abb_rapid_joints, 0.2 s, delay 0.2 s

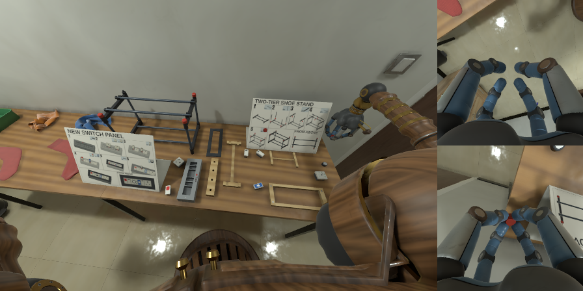R joints 90 79 -88 78 79 -89 -54, 522 -809 893, 0 -1 -100, 74 67 -1, 17, tips 0 -18 178, 19 0 178, 0 18 179, -18 0 178. L joints 38 101 86 50 -96 -100 1, 455 948 1150, 0 0 -100, 0 -100 0, 30, tips 0 25 179, 25 0 179, 0 -25 179, -25 0 179. Torso joints 294. Base. Head -13 51. Camera 109 -18 1532, 60 -14 -78, -23 -97 0
T_ROB_R: MoveAbsJ [90.0,79.3,-88.2,78.1,78.5,-89.0,-53.9], vmax, fine, tool0;
T_ROB_R: g_MoveTo 16.5;
T_ROB_R: Set_thumb [0.0,-18.3,178.4];
T_ROB_R: Set_index [18.8,-0.4,178.1];
T_ROB_R: Set_middle [-0.1,17.8,178.7];
T_ROB_R: Set_ring [-17.5,-0.1,178.3];
T_ROB_L: MoveAbsJ [38.0,101.0,86.3,49.8,-96.0,-99.8,1.3], vmax, fine, tool0;
T_ROB_L: g_MoveTo 30.1;
T_ROB_L: Set_thumb [0.0,25.1,178.7];
T_ROB_L: Set_index [24.6,0.0,178.9];
T_ROB_L: Set_middle [0.0,-24.6,178.9];
T_ROB_L: Set_ring [-24.6,0.0,178.9];
Set_torso [293.8];
Set_base [0.0,0.0,0.0];
Set_head [-13.0,51.4];

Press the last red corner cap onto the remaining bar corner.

T_ROB_R: MoveAbsJ [95.3,84.2,-84.8,87.5,83.9,-95.0,-60.8], vmax, fine, tool0;
T_ROB_R: g_MoveTo 1.9;
T_ROB_R: Set_thumb [0.0,-3.4,170.1];
T_ROB_R: Set_index [-1.2,0.4,166.1];
T_ROB_R: Set_middle [-0.2,-4.0,165.1];
T_ROB_R: Set_ring [3.1,-0.2,165.5];
T_ROB_L: MoveAbsJ [38.0,101.0,86.3,49.7,-96.0,-99.8,1.4], vmax, fine, tool0;
T_ROB_L: g_MoveTo 29.9;
T_ROB_L: Set_thumb [0.0,24.6,178.2];
T_ROB_L: Set_index [24.9,0.0,178.7];
T_ROB_L: Set_middle [0.0,-24.9,178.7];
T_ROB_L: Set_ring [-24.9,0.0,178.7];
Set_base [0.0,0.1,0.0];
Set_head [-13.1,51.4];
